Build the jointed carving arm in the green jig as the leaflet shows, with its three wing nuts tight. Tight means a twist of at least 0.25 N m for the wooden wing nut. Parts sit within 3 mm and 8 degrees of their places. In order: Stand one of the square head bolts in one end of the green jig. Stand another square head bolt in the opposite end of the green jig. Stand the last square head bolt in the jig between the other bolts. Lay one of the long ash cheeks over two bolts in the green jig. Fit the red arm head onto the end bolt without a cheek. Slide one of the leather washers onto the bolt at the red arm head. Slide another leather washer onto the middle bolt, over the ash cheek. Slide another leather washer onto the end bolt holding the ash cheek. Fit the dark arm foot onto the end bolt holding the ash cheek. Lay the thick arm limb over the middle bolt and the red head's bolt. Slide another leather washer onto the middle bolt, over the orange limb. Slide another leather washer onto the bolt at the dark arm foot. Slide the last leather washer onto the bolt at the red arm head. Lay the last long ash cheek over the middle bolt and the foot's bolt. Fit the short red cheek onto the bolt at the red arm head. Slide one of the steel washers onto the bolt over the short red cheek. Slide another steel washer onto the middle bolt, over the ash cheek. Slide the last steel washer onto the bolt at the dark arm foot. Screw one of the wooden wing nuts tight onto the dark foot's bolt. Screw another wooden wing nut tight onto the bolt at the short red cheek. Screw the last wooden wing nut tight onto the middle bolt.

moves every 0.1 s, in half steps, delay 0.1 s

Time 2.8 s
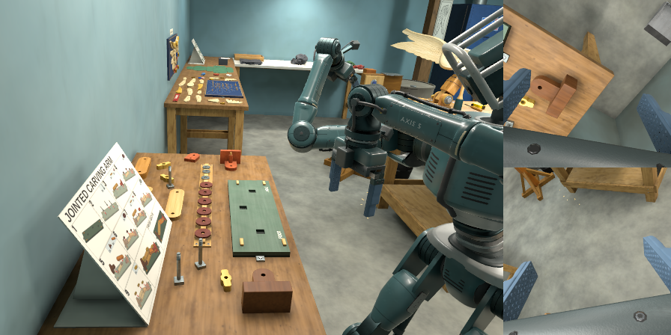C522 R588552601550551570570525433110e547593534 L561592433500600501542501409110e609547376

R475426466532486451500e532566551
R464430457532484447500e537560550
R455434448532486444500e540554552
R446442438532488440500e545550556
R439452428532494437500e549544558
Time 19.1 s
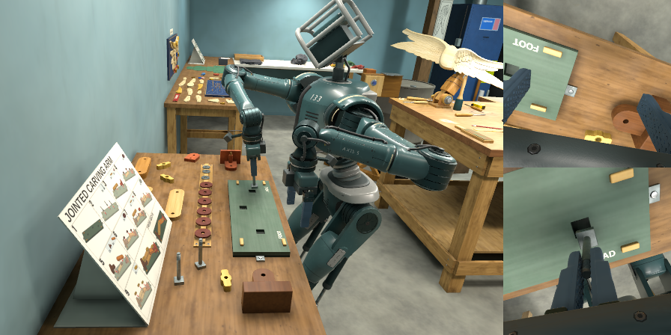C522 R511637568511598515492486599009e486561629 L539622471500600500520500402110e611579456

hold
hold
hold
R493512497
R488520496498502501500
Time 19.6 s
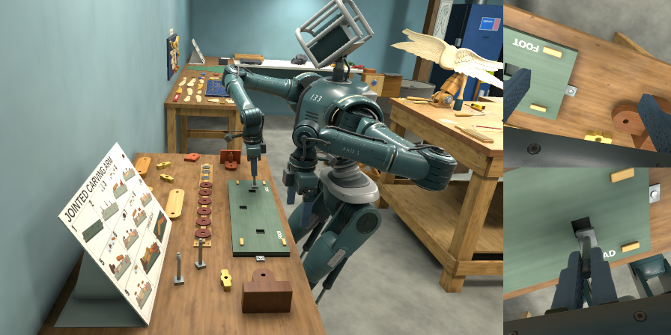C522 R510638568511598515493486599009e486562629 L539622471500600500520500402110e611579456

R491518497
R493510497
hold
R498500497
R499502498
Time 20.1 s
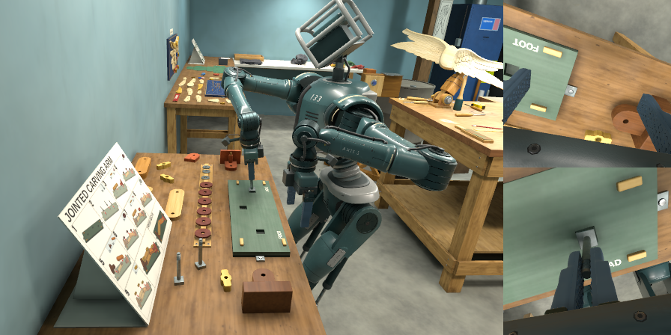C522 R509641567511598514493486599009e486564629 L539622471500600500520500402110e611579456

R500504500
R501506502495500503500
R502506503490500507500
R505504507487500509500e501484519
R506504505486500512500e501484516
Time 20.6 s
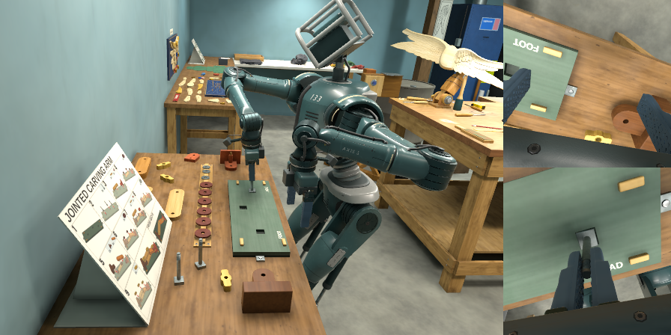C522 R509642568507599508494492599009e485562631 L539622471500600500520500402110e611579456

R506506505488500511500
R503504505491500508500
R502502503495500503500
hold
hold
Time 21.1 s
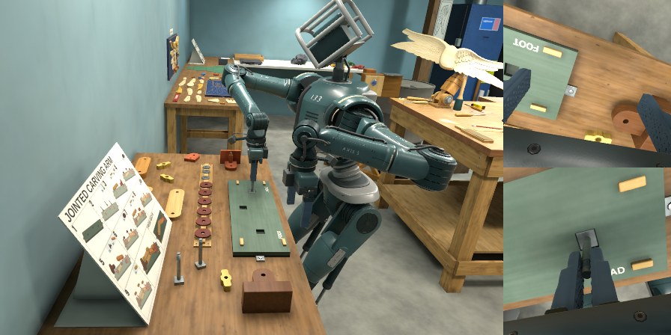C522 R510643569500600501494499600009e485561634 L539622471500600500520500402110e611579456

R500500500500500500513 L477504491500498500460
R500496500 L453508481500498500460
R500472500 L429512471500498500460
R497448507500498500500 L413514465500498500460
R489446537500484500500 L408516464500498500460
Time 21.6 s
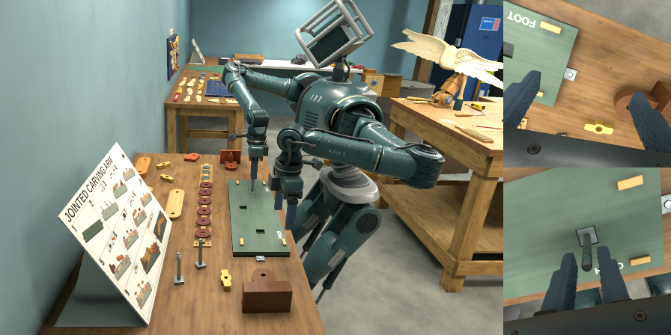C522 R510637570500600501494499600022e486558636 L525624465500600500522500402082e598576452

R478456571500468500500 L406516465498498501460
R470470595500460500500 L405516463498498501463
R466482603500456500500 L406514462e413484504
R466490606501454502500 L406514462498498501500e409482509
R466490606501452502500 L406514462e410490513
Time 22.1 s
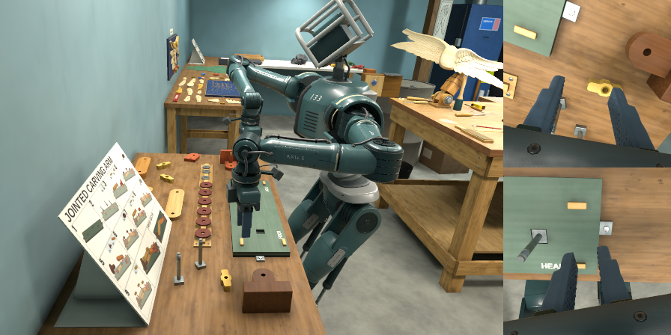C522 R502630594500600500458500591022e490556665 L499628455500600501524500403037e574572452

R467490607501452502500 L406516462498498501500e407498520
R467490607501454502500 L406514462e403498528
R467490607501454502500 L410514464499498503500e404498534
R469490608503452501500 L418512469
R476490611503452501500e587526588 L437508475498498501500
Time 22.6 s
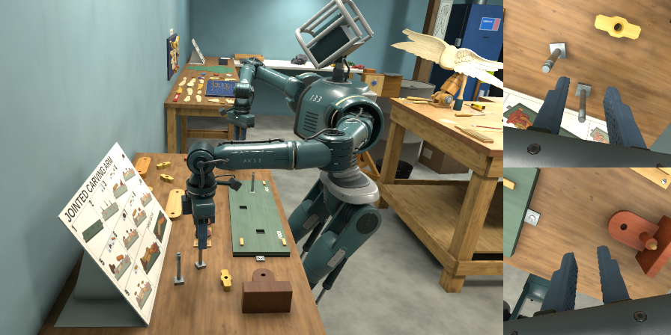C522 R494627623500600500423500564022e509562696 L475633445500600501525501403036e548572460

R484490612503452501500e595526578 L459506482
R499490612501452502500 L482502491
R511490611501454502500
R515490611504454502500 L499498498
R515490611504454502500
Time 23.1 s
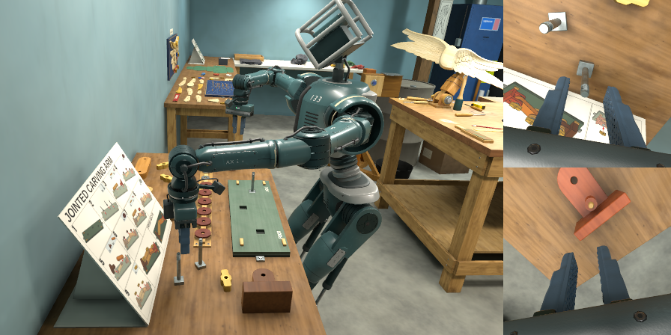C522 R494624653500600499403500526022e537573715 L470633443500600500526500403036e541573464

R515490608503456501500
R515490601503458501500
R512492579503468501500
R507494553503480501500
R502498528502490499500
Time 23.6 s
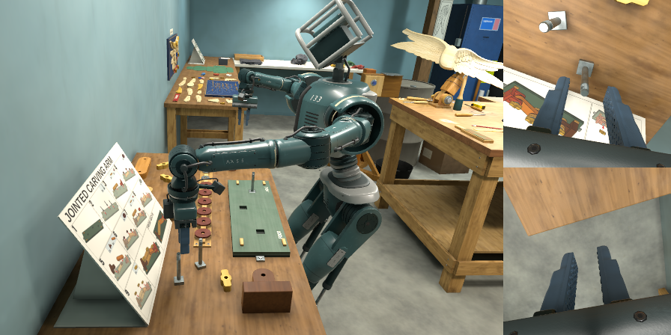C522 R498622676499600499400499493022e558584718 L470633443500600500526500403036e541573464

R500500510502496499500
hold
hold
L489514498501500502484
L479528495
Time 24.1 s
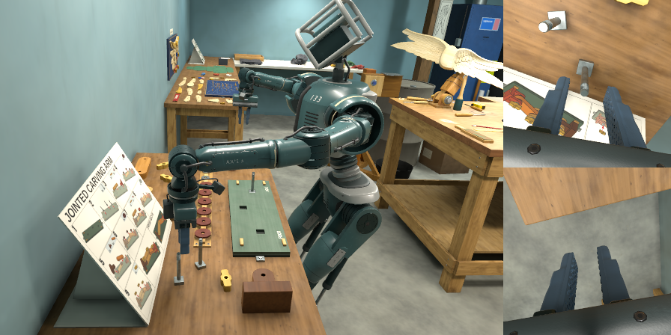C522 R498622677500600500400500491022e559584718 L469634442499600500526501403035e540574464

R499500498 L482540495
L492542498
L500536500
L500528500
L500516500
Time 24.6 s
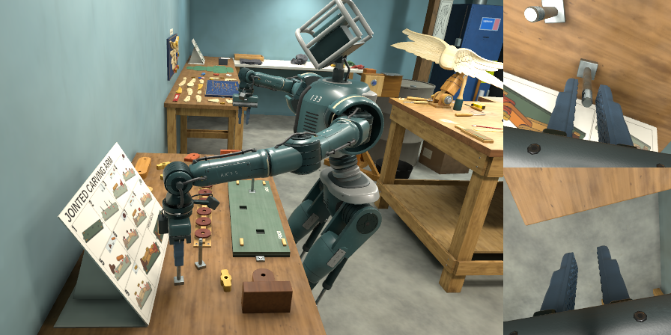C522 R498622677500600500400500491022e559584718 L467644442499600501526501403020e537579467

hold
hold
L500500500500500500480
hold
L500500500
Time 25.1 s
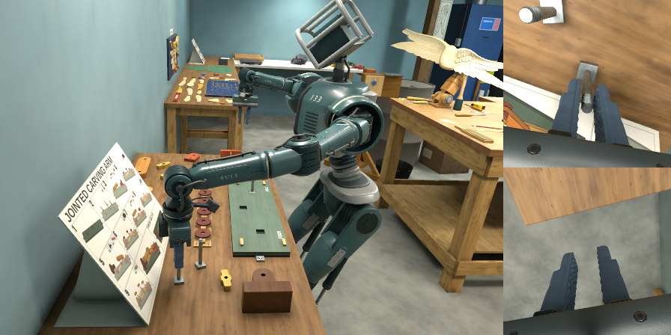C522 R498622677500600500400500491022e559584718 L467645442499600501526501403010e537579467

hold
L500494500
L501474502
L503446505
L515420514
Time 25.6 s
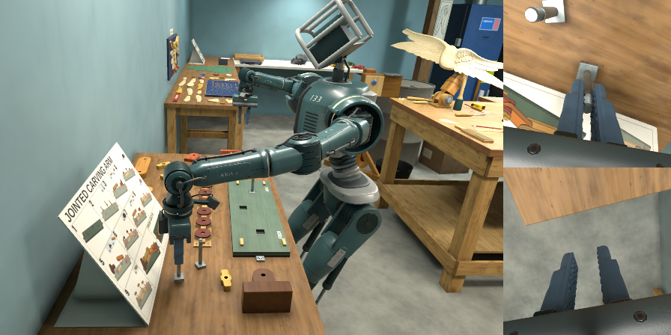C522 R498622677500600500400500491022e559584718 L467637443499600501526501403009e538577466

L525404526503502501500e547452473
Re496504498 L537404540504504502500
L548420552504504502500
L559462566504504502500
L569498576505506504500
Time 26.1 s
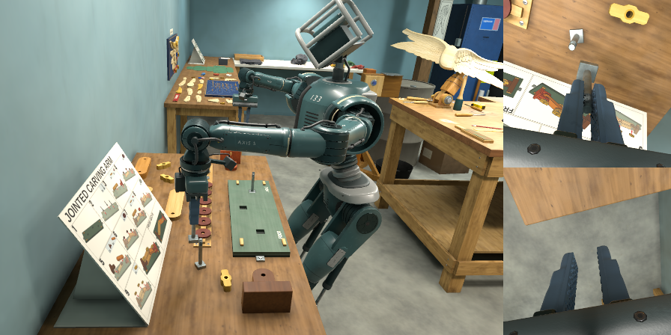C522 R498622677500600500400500491022e558584718 L478618455497600502523503403009e554568457

L574524580506506505500
L574534580506506505500e575510478
L572538581506508505500
L572538581506508505500
L574538580505506504500
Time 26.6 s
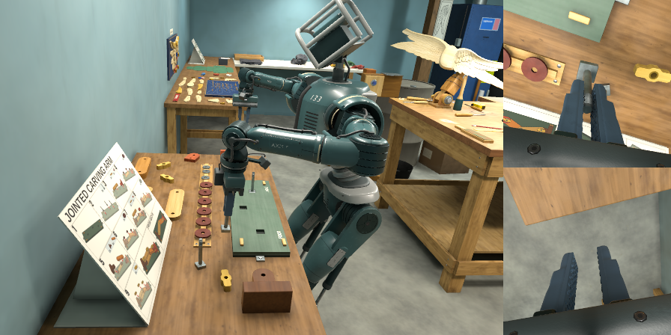C522 R498622677500600500400500491022e558584718 L497626476491599506516508402009e574572452

L571538580505506504500
L570538578505506504500
L566534571505506504500
L550524556505504504500
L533516538504504502500
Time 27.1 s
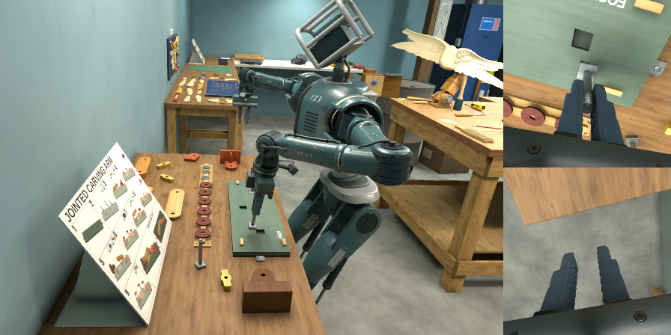C522 R498622677500600500400500491022e558584718 L515635496487599511511512401009e586575451

L517508518
hold
L500500500
hold
L500502500
L507512500
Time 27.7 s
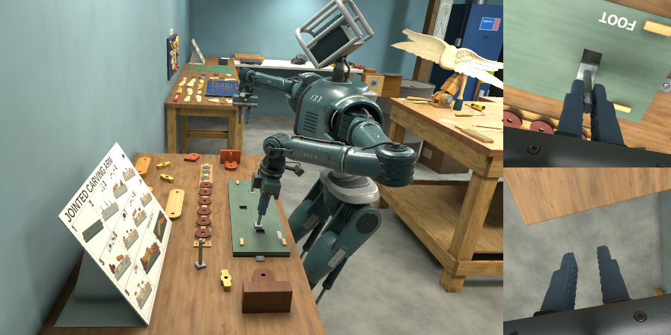C522 R498622677500600500400500491022e558584718 L517636498487598512510513401009e587576451

L514520503499500503500
L513518501
L506510498
L503504498
hold
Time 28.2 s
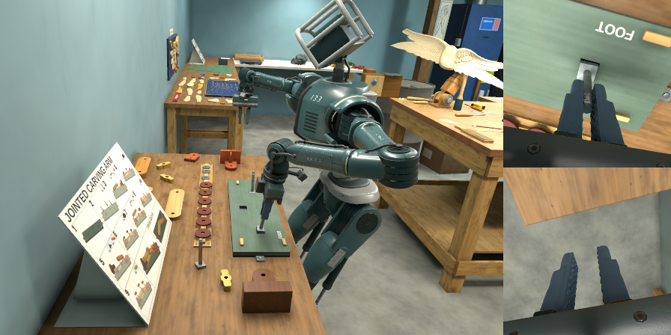C522 R498622677500600500400500491022e558584718 L519640498486598511510513401009e589577451

L502502499
L500504500499500498500
L498506501497500495500
L495506503492500491500
L493506505489500488500
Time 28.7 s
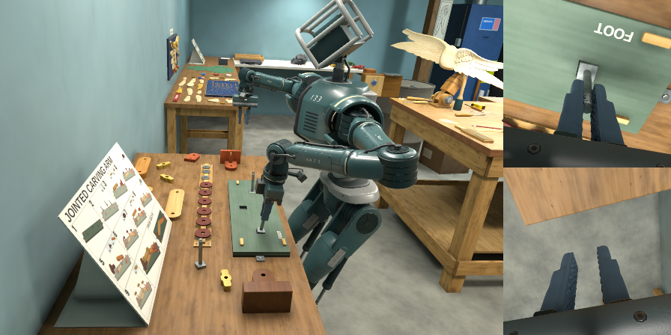C522 R498622677500600500400500491022e558584718 L519641498488599510510511401009e586576451

L493506505488500486500
L493506505489500488500
L495504503492500491500
hold
hold
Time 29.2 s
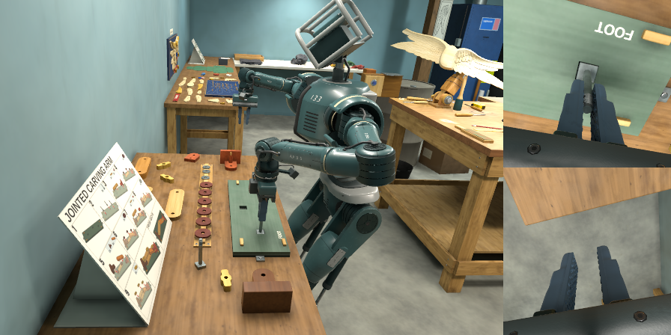C522 R498622677500600500400500491022e558584718 L518643499499600500511500401009e575576451

L500500500500500500500
hold
L501500502500500500513
hold
L500500500
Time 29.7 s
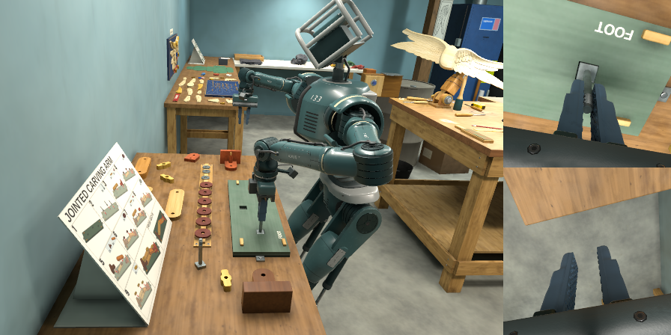C522 R498622677500600500400500491022e558584718 L518643499499600500511501401014e575576451

hold
L500496500
L500474500
L495452496500502500514e504480502
L477448477500518500500e500480500
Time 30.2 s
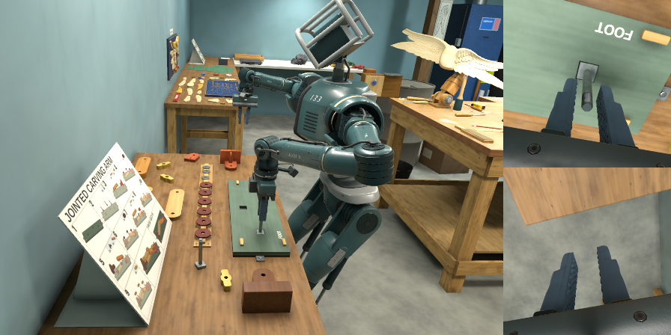C522 R498622677500600500400500491022e558584718 L518639499499600500510501401023e576574451

L457458452499536498500
L442478433501550497500
L434496424500558500500
L430504422500562500500
L428504419498562501500
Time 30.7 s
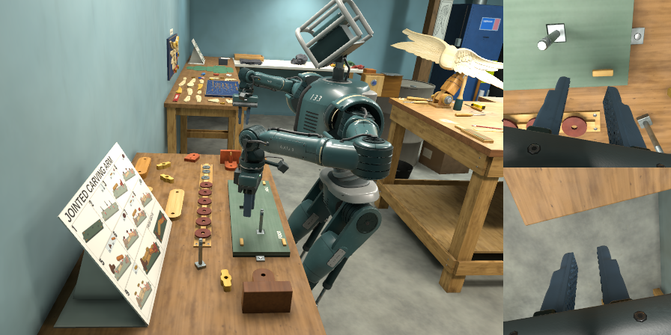C522 R498622677500600500400500491022e559584718 L504632484500600501470501404036e571573452

L428506419498562501500
L430506419498562501500
L434506424498560501500e450492515
L437506429498554501500e446492517
L450502444498542501500e457502515
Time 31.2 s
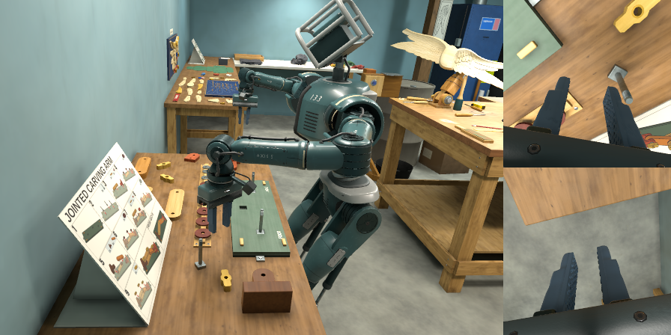C522 R498622677500600500400500491022e559584718 L485633462500600501424501435036e558572455

L468502464498528501500e473504511
L485502481498514501500
hold
hold
hold
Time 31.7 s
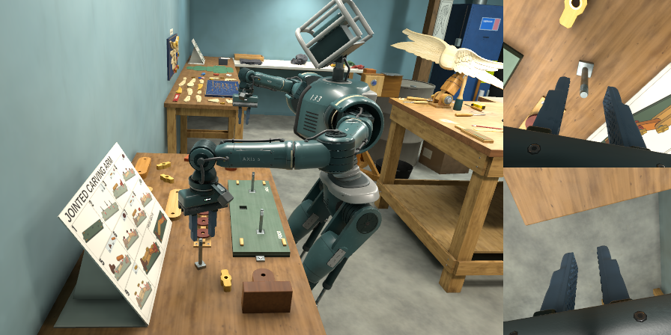C522 R498622677500600500400500491022e559584718 L479633456500600501413500450036e554572457

L493514512500500500484
L487528521
L490538517
L496542505
L500538500
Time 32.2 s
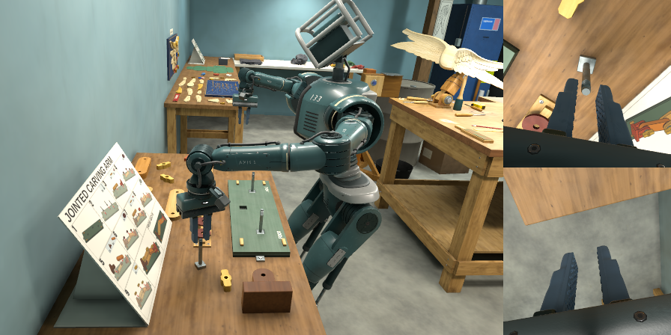C522 R498622677500600500400500491022e558584718 L478640458500600501413500450020e552575458

L500530500
L500516500
hold
hold
L500498500498500501480
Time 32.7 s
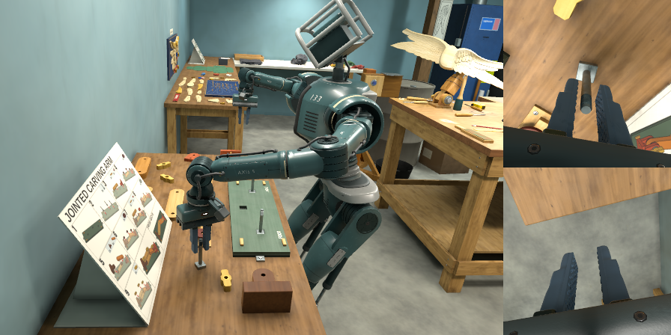C522 R498622677500600500400500491022e558584718 L478645458500600501413500450020e551577458

hold
L500500500
hold
L500498500
L501478504
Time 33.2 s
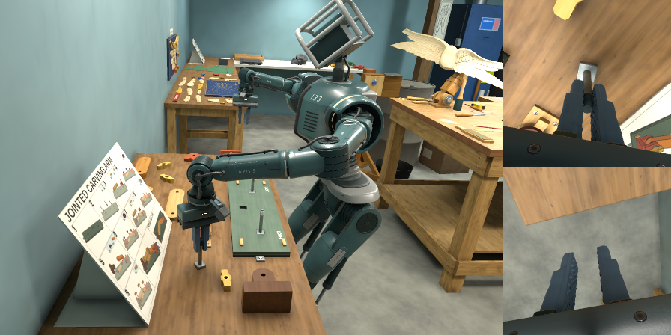C522 R498622677500600500400500491022e558584718 L478645458499600500413499450009e552577458

L503458512502502499500
L514448541503508498500
L522452572503512498500e511480495
L529470589504514495500e508484497
L532490597505516494500e500494500
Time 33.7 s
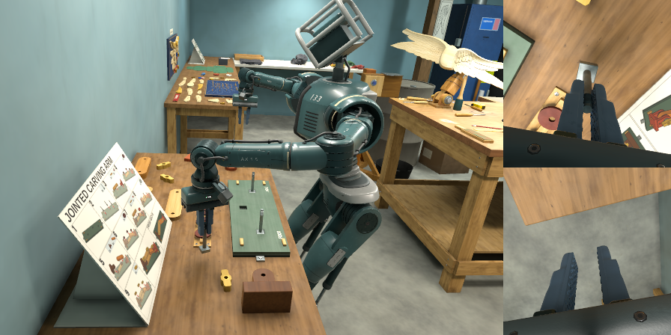C522 R498622677500600500400500491022e559584718 L481634470501600502410501456009e554572457

L531500600507516495500e498498501
L531504600508516497500e492500503
L531504600508516497500e489500505
L531506600507516495500e480502509
L531506600505516497500e478500510
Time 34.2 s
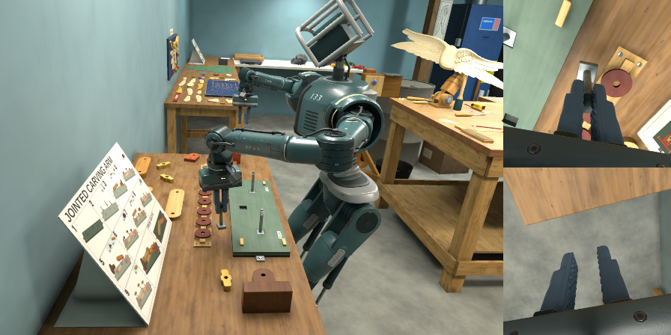C522 R498622677500600500400500491022e559584718 L490635497505600507405507470009e552572458

L531504600506516498500
L532504597508516497500
L532504597507516495500
L531504595508514497500
L528504587506514498500
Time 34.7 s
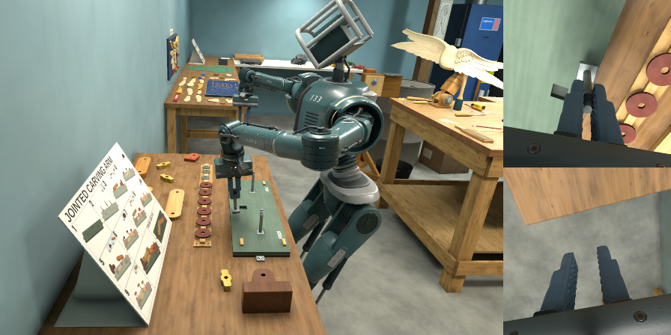C522 R498622677500600500400500491022e558584718 L498636523509599511402511485009e542573463

L521504566504512499500e467498523
L512502543504506499500
L506500520502502499500
hold
hold
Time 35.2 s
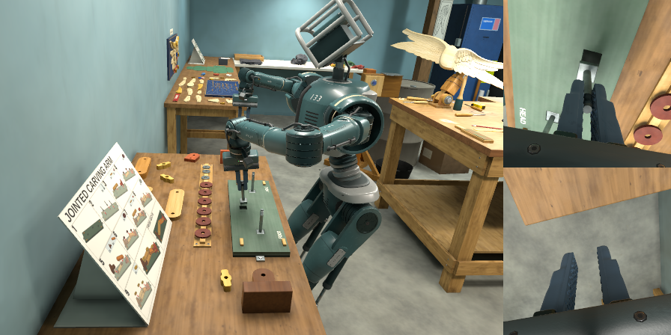C522 R498622677500600500400500491022e559584718 L503637536511599513401512492009e537573467

hold
L499510491
L499520484501502502500
L500520486
L500510493500500500500
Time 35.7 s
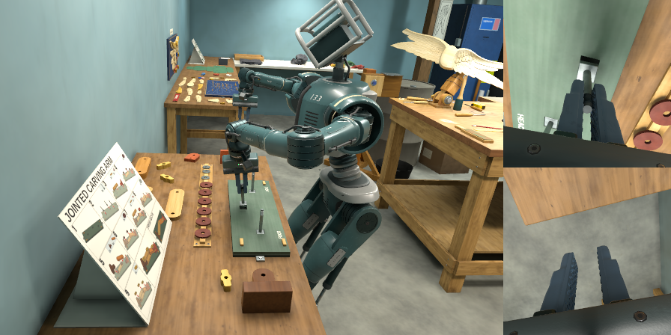C522 R498622677500600500400500491022e559584718 L502640534510598514401511493009e539575465

L498504497
hold
L499502498
L499504498
L500506500495500503500
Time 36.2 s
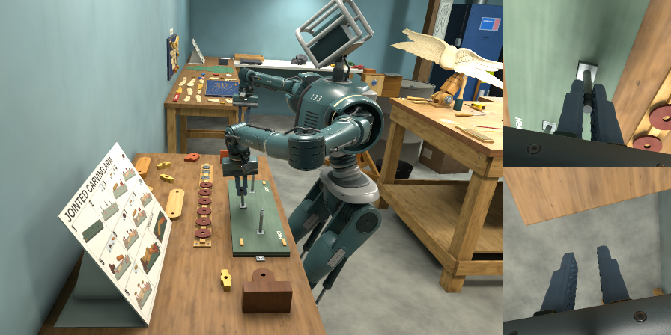C522 R498622677500600500400500491022e559584718 L502641534511598514401512493009e539575465

L502506503491500508500
L503506505486500512500
L505506507485500513500
L503504505488500511500
L502504503491500508500
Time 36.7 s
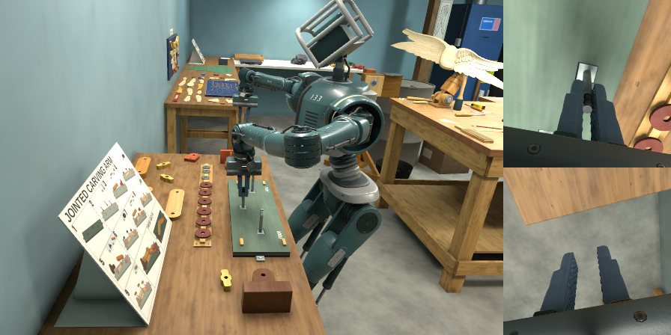C522 R498622677500600500400500491022e559584718 L503642535502600503400502492009e536574468

L501502502
L501500502498500501500
hold
hold
hold
L500500500500500500513
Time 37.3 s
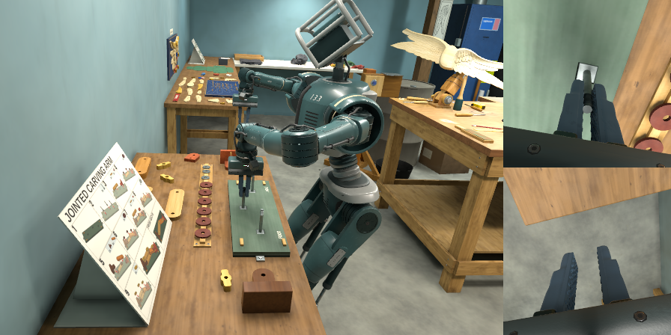C522 R498622677500600500400500491022e559584718 L504642535500600501400500492009e535574468

hold
hold
hold
L500496500
L500476500
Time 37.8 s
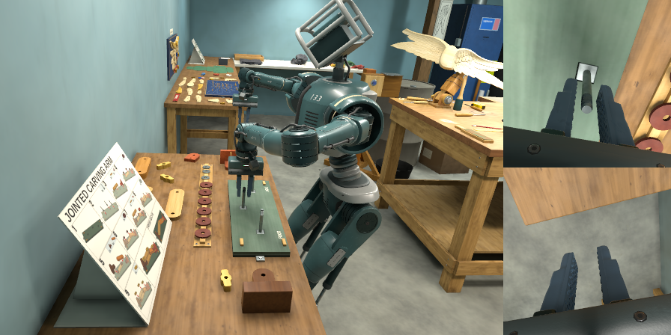C522 R498622677500600500400500491022e559584718 L504642535500600501400500492022e535574468

L497452499500500500540
L482434498500500500540e501462502
L461432495500500500540
L434454492500500500536
L414486488
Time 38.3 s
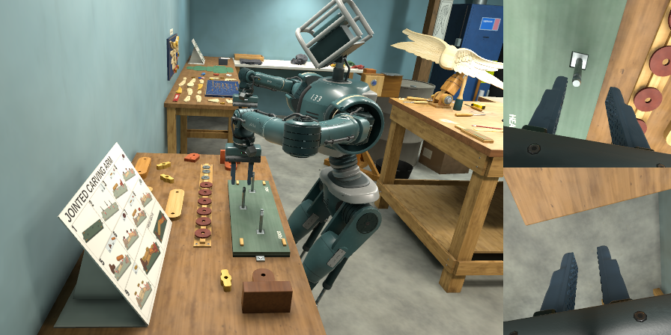C522 R498622677500600500400500491022e559584718 L498628535500600501400500492050e534567470

L406516486
L407536488
L409546487498498501500e463518538
L411548486
L412546488
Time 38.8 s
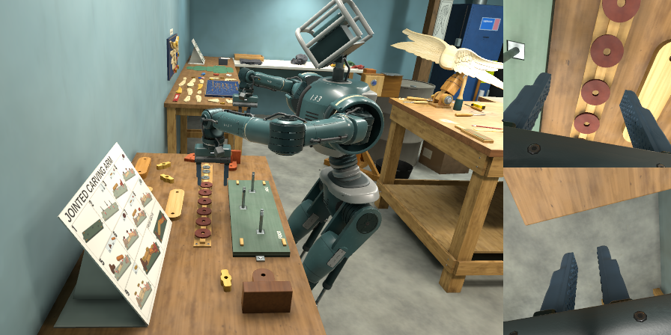C522 R498622677500600500400500491022e558584718 L473635531500600501400500491072e524572479

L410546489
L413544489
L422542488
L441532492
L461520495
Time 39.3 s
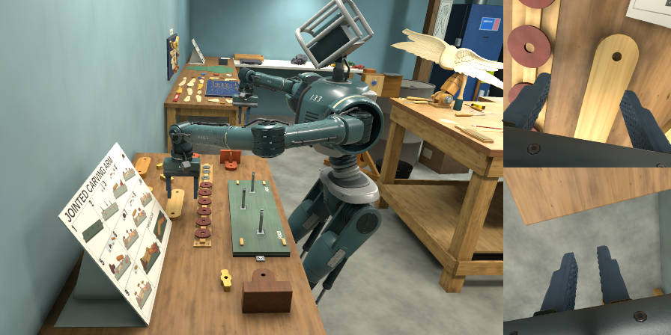C522 R498622677500600500400500491022e558584718 L450646528501600501400501491072e515580494

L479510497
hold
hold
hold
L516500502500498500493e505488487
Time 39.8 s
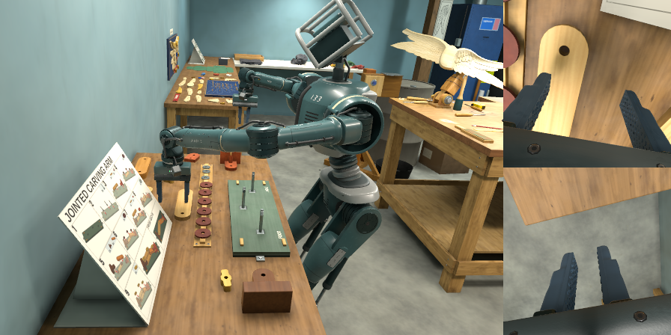C522 R498622677500600500400500491022e558584718 L447648527500600501400500491072e514581496

L531500503e512488472
L531500503
L524500503
L514500503
hold
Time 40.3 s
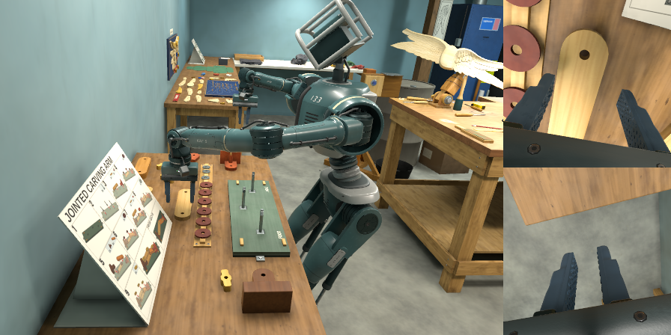C522 R498622677500600500400500491022e558585718 L453648528500600501400500490065e516579490

hold
L500500500
L501502502
L501512509
L502526518501500502497
L502534518
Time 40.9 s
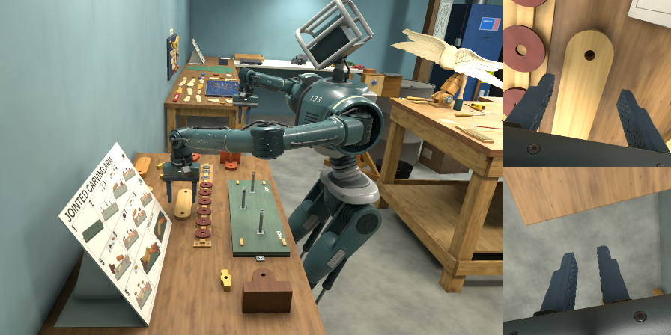C522 R498622677500600500400500491022e558585718 L453650530500600501400500490065e516580491

L502536513
L501532509
L501524502498500501500
L500512500
hold
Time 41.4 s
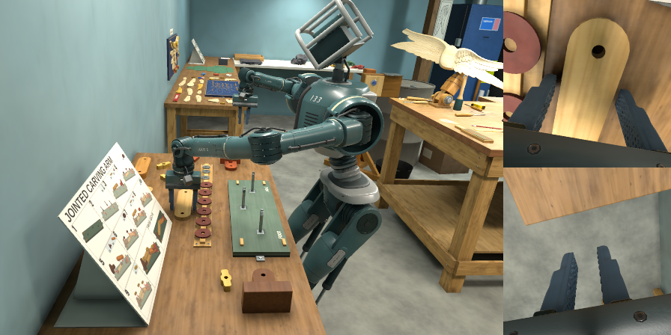C522 R498622677500600500400500491022e558585718 L454658532499600500401499490062e515584493

hold
L500498500500500500460
L500498500500500500460
L500500500500500500460
L500500500500500500460
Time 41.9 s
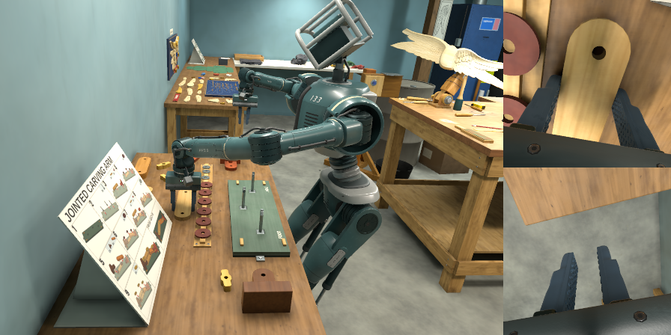C522 R498622677500600500400500491022e558585718 L454658532499600500400499490051e515584493

L500500500500500500490
L500500500500500500490
L502496499500500500490
L505476497
L513452491502498499500
L542442474503494498500e530462448
Re503494501 L572446456503490498500e550462425
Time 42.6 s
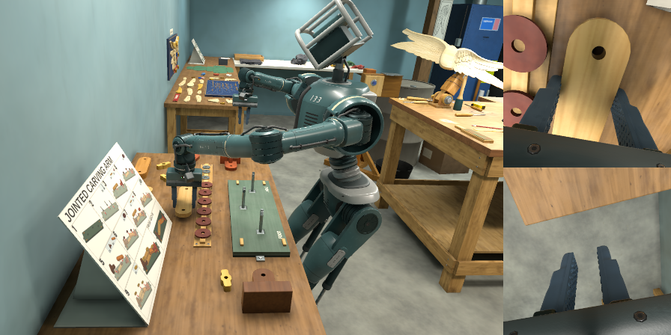C522 R498622677500600500400500491022e559584718 L456651531499600501401499489050e519579487

L588456448503488498500e564470413
L594466446504486495500e573480419
L593466444504486495500e579482424
L594470443504486495500e585486430
Re500500500 L596470442504486495500e591486438
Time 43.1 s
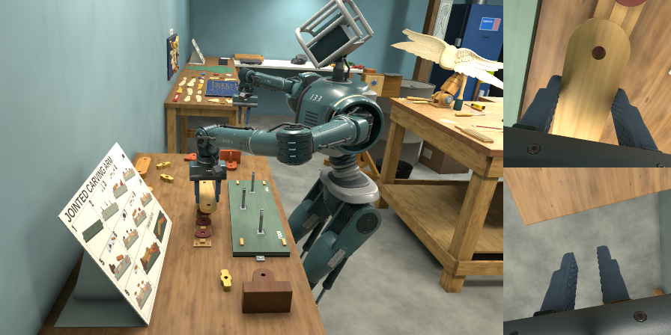C522 R498622677500600500400500491022e559583718 L480640516501600504403502477050e539573465

L595470445504488495500
L592470447501488494500
L584470450501488494500
L565480461502490496500
L542486474503494498500
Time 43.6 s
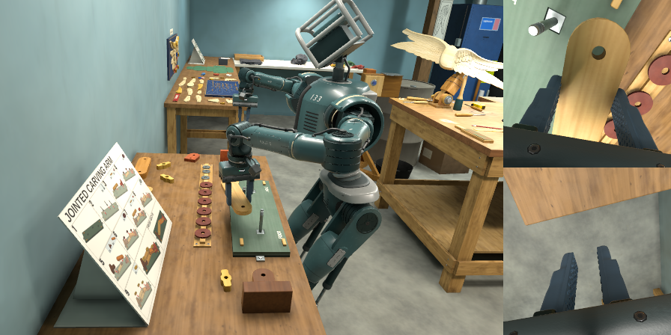C522 R498622677500600500400500491022e559584718 L504632502503600506406505466050e564572454

L523492487
hold
hold
hold
hold
